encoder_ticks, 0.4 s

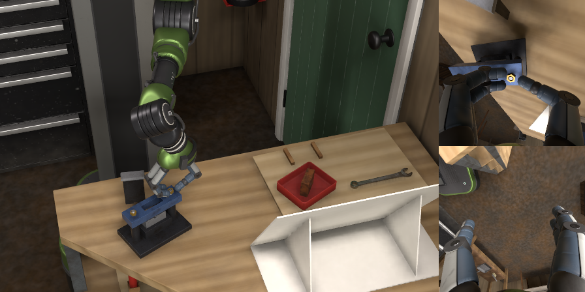R joints -2 55 20 1 -115 2, 661 -198 185, 0 0 -100, 100 0 0, 126, tips 0 -75 146, 12 74 147, -12 74 147. L joints 0 14 77 -26 -106 -63, 542 243 103, 10 -15 -98, -50 85 -18, 16, tips 0 17 130, 12 -16 131, -12 -16 130. Torso joints 828. Base. Camera 1667 448 1285, -74 -6 -67, -8 100 0
2025,2671,2277,2064,740,2072,126,0,-75,146,12,74,147,-12,74,147,2043,2211,2925,1750,847,1332,16,0,17,130,12,-16,131,-12,-16,130,828,0,0,2048

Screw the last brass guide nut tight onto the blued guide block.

2025,2668,2284,2064,737,2073,126,0,-75,146,12,74,147,-12,74,147,1998,2256,2843,1660,801,1359,16,0,18,130,12,-15,131,-12,-16,130,828,0,0,2048
